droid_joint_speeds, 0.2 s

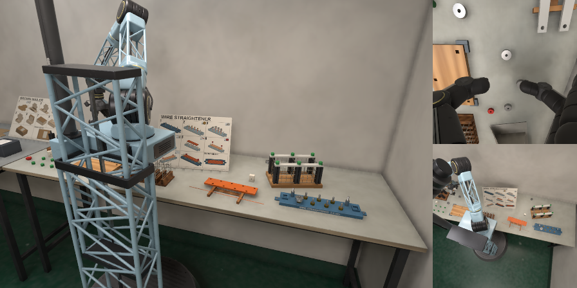R joints -31 42 36 107 -35 42 81, 398 541 166, -1 0 -100, 100 9 -1, 48, tips 0 -37 158, 30 122 159, 0 35 160, -30 122 159. Torso joints 576. Base. Camera -694 -687 653, 85 38 -36, 41 -91 2

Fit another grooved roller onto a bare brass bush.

[-0.24, 0.37, -0.26, -0.09, -0.25, -0.29, 0.21, 0.68, 0.000, 0.000, 0.000, 0.000, 0.000, 0.000, 0.000, 0.000, 0.000, 0.000, 0.000, 0.000, -0.002, 0.000, 0.000, 0.00]
